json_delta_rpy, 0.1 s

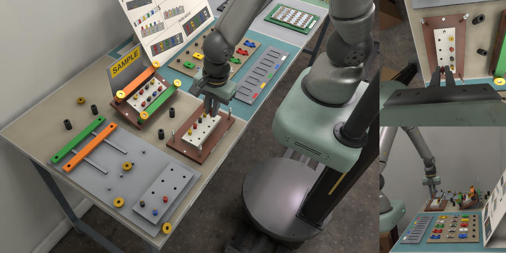R 294 281 85, 0 0 -100, 100 -1 0, 11. Base. Camera 18 841 755, 34 -54 -77, -84 -55 2

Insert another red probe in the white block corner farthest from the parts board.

{"arm": {"position": {"x": -0.1, "y": -2.0, "z": -7.6}, "grip": 0.06}}
